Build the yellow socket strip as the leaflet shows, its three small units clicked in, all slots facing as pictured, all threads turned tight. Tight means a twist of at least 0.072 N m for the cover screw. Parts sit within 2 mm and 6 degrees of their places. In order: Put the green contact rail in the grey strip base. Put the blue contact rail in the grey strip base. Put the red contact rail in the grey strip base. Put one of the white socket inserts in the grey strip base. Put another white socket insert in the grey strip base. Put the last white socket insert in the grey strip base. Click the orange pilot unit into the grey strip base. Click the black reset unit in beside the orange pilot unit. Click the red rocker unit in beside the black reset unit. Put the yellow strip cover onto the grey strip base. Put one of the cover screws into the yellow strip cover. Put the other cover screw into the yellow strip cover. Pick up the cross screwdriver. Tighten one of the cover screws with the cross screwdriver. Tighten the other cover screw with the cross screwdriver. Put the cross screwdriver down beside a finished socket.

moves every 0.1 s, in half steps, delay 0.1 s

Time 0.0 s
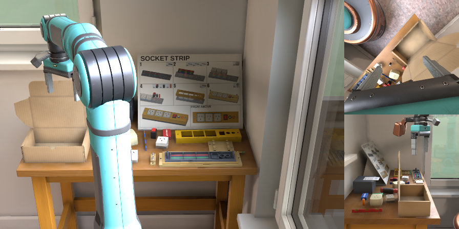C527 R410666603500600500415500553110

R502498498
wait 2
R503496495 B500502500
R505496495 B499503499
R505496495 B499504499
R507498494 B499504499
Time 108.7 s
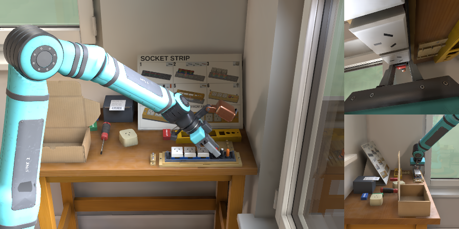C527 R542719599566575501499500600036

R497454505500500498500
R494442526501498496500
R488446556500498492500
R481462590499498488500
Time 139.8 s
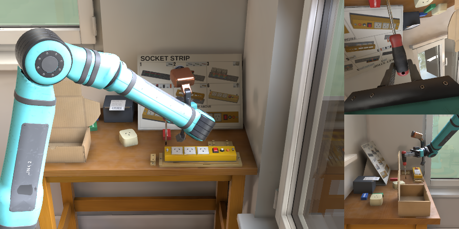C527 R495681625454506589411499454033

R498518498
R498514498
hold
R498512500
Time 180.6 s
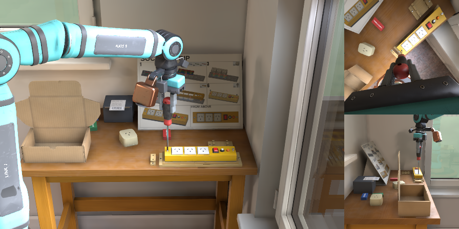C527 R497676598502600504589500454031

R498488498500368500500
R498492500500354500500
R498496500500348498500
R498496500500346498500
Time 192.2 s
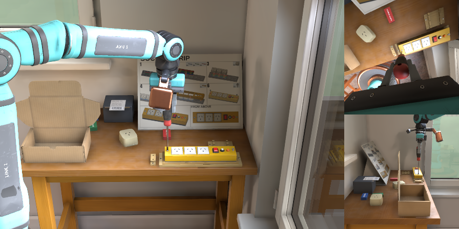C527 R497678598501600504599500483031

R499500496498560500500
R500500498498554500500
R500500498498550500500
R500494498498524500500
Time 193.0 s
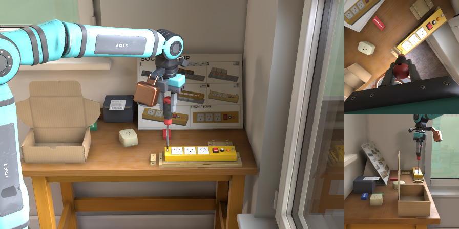C527 R497676598501600504592501460031

R498492500500358498500
R498494500500352498500
R496496501500348500500
R496498499500344500500
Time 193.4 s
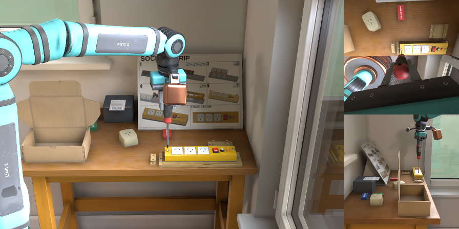C527 R497675598498600503591500541031

R498498498500342500500
R498498498502342500500
R498498498502342500500
R498498498502342500500
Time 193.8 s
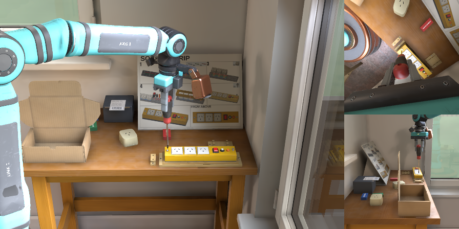C527 R497675598496600501532501595031

R498496498502342500500
R498496498502342500500
R498496498500342500500
R498496498500342500500
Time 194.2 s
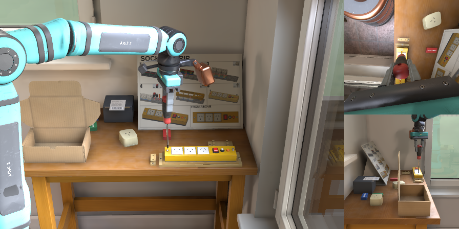C527 R497675598496600498461500592031

R498498498500374500500
R498498498500420500500
hold
hold
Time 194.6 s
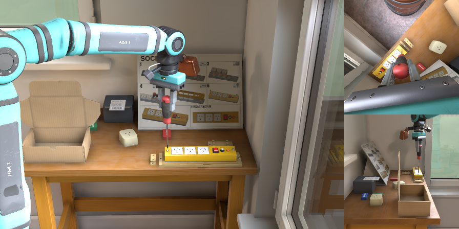C527 R497675598498600496414500551031

R498496498500494500500
hold
hold
hold
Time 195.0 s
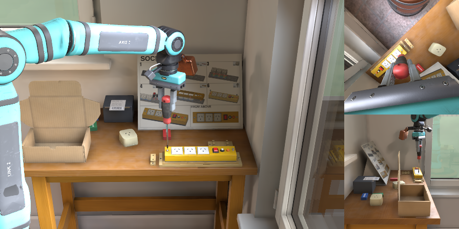C527 R497675598498600496412500548031

R500502500
R500508502
R500514502
R498516502500506500500
R498512500500544500500
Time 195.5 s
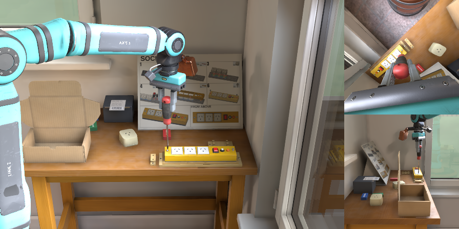C527 R497676598498600496412500548031

R498506498500590500500
R500502498502628500500
R500502498500646498500
R500502500500654498500
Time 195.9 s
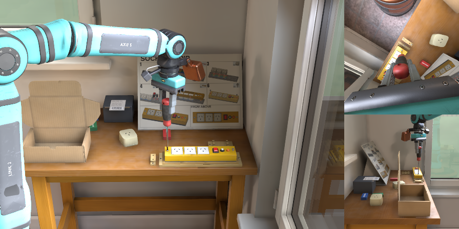C527 R497678598496600498441499581031

R500502500498656498500
R500502500498656498500
R500502498500656498500
R500502498498658498500
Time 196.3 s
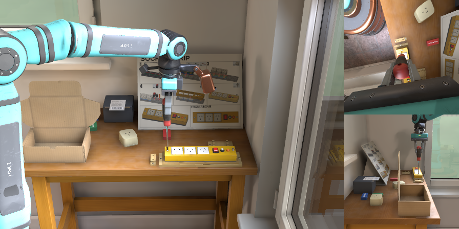C527 R497678598495600501508500600031

R500502498498658498500
R502502498498658500500
R502502498498656500500
R501502496498654500500
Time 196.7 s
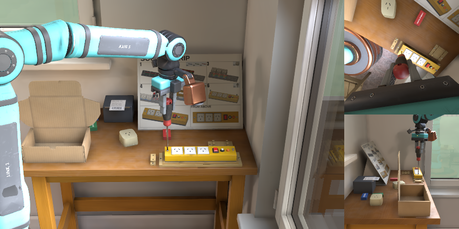C527 R497678598497600503579500562031

R499502496498652500500
R499502496498652500500
R499500496498646500500
R499492496498594500500
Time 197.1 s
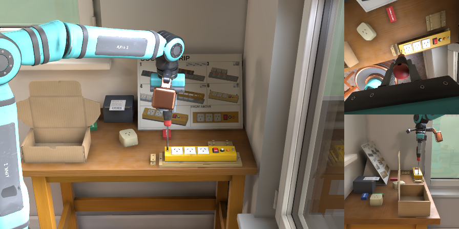C527 R497678598500600505599500486031

R500482498498522500500
R500478498498448500500
R498480498500398498500
R498488500500368500500
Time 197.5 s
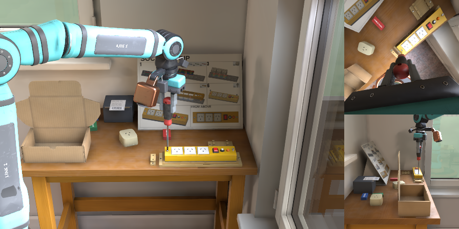C527 R497676598501600504591500458031

R498492500500354500500
R498496502500348500500
R498498500500344498500
R498498500502342498500
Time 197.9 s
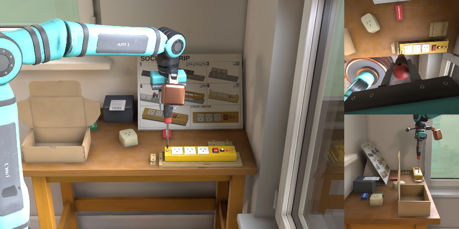C527 R497675598498600503596501527031

R498498498502342500500
R496496499502342500500
R496496499500342500500
R496496499500342500500
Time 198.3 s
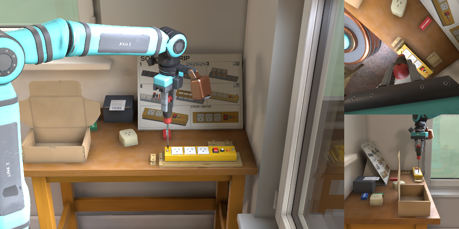C527 R497675598496600501545500589031

R498496500500344500500
R498498500502344500500
R498498498502344500500
R498500498502362500500
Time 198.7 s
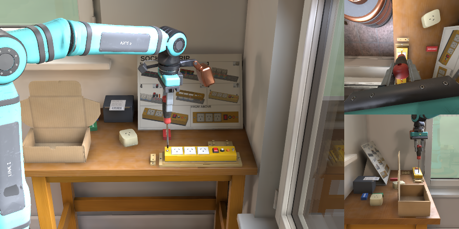C527 R497675598497600498465501594031

R498504498500390500500
R498510498500428500500
R498516498
R498514498500516500500
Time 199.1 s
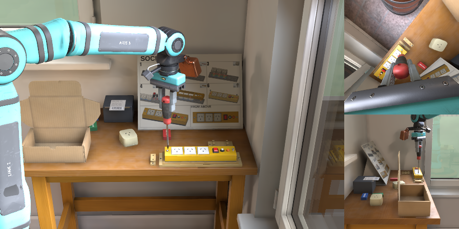C527 R497676598498600497416500554031

R500510498500572500500
R500504500500616500500
R500502500500642500500
R500502500500652500500
